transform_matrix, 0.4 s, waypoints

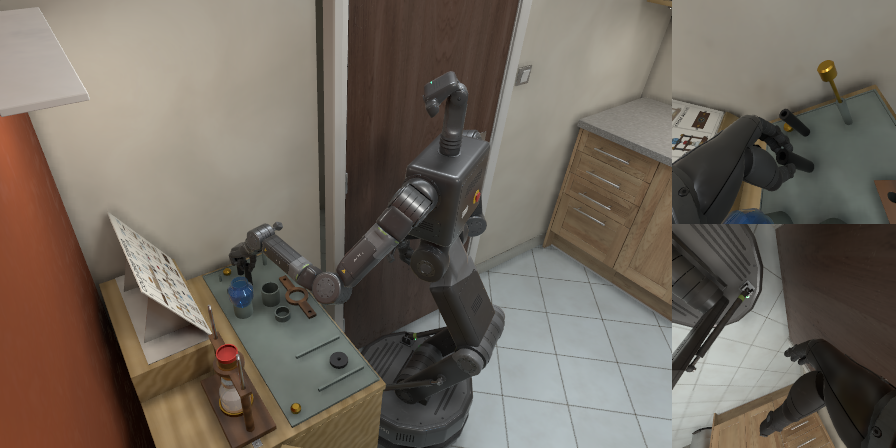R 92 -196 717, -81 -41 -42, 54 -26 -80, 96, tips 15 -12 123, 21 106 124, 4 106 125, -13 107 122, -28 104 102. L 547 349 881, 0 0 -100, -100 7 0, 14, tips 15 -32 124, 24 -61 125, 5 -60 125, -10 -40 61, -21 -39 56. Base. Camera -422 1314 2055, 42 -68 -59, -85 -53 0
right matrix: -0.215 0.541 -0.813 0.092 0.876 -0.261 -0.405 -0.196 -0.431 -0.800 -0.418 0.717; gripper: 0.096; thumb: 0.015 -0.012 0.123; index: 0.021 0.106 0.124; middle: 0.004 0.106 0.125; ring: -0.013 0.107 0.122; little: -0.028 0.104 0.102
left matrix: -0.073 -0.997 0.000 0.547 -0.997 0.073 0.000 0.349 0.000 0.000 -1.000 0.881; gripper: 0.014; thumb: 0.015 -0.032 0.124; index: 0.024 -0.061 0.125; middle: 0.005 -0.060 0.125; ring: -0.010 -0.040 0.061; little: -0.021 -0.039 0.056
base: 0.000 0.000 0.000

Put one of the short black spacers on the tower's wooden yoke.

right matrix: -0.215 0.541 -0.813 0.092 0.876 -0.260 -0.405 -0.196 -0.431 -0.799 -0.419 0.717
left matrix: -0.062 -0.998 -0.005 0.546 -0.998 0.062 0.002 0.349 -0.002 0.005 -1.000 0.923; gripper: 0.000; thumb: 0.016 -0.049 0.118; index: 0.022 -0.052 0.122; middle: 0.006 -0.052 0.121; ring: -0.010 -0.041 0.058; little: -0.021 -0.041 0.052
